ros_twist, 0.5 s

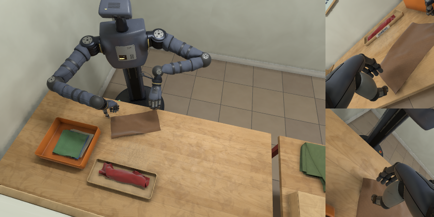R 465 -146 97, 23 -1 -97, -91 36 -22, 36, tips 15 22 124, 21 72 126, 4 72 125, -12 73 122, -28 74 109. L 439 135 97, 14 -1 -99, -93 33 -14, 36, tips 15 -22 124, 21 -72 125, 4 -72 125, -13 -72 121, -28 -75 109. Base. Camera 1180 106 1219, -53 6 -85, 14 99 -1

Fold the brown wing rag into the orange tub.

right_twist: {linear: {x: 0.006, y: 0.001, z: 0.020}, angular: {x: 0.04, y: 0.07, z: -0.13}}
right_gripper: {position: 0.036}
right_thumb: {thumb_x: 0.000, thumb_y: 0.000, thumb_z: 0.000}
right_index: {index_x: 0.000, index_y: 0.000, index_z: 0.000}
right_middle: {middle_x: 0.000, middle_y: 0.000, middle_z: 0.000}
right_ring: {ring_x: 0.000, ring_y: 0.000, ring_z: 0.000}
right_little: {little_x: 0.000, little_y: 0.000, little_z: 0.000}
left_twist: {linear: {x: 0.002, y: -0.002, z: 0.018}, angular: {x: 0.04, y: 0.07, z: -0.12}}
left_gripper: {position: 0.036}
left_thumb: {thumb_x: 0.000, thumb_y: 0.000, thumb_z: 0.000}
left_index: {index_x: 0.000, index_y: 0.000, index_z: 0.000}
left_middle: {middle_x: 0.000, middle_y: 0.000, middle_z: 0.000}
left_ring: {ring_x: 0.000, ring_y: 0.000, ring_z: 0.000}
left_little: {little_x: 0.000, little_y: 0.000, little_z: 0.000}
cmd_vel: {linear: {x: 0.000, y: 0.000}, angular: {z: 0.000}}
